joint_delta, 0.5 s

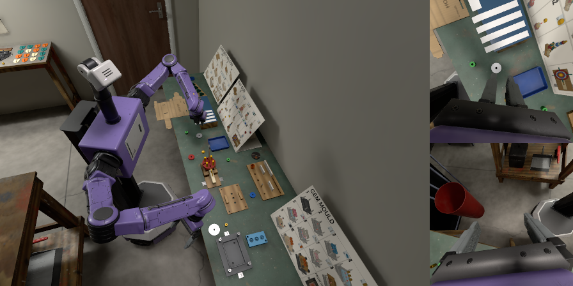R joints 131 55 43 98 -23 -141 41, 433 -407 205, -40 -40 -83, -70 72 0, 94. L joints 128 62 52 128 -55 -111 -2, 409 292 159, 5 31 -95, 99 -15 0, 22. Torso joints 730. Base. Camera 567 -677 1171, -4 63 -78, 99 11 4

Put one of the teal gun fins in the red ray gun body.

R499500500500499500500500 L542787483452419451131500 B500500500
